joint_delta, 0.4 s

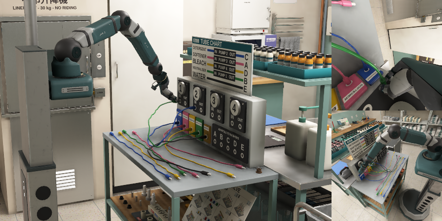R joints -27 63 77 -1 -79, 705 298 180, 66 -33 -68, 9 93 -36, 4, tips 16 34 124, 16 59 125, 6 46 62. Torso joints 879. Camera -388 -2023 707, 40 89 -22, 91 -41 0

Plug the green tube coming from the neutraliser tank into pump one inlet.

R502502495502499496t503530487i506471485m500500501
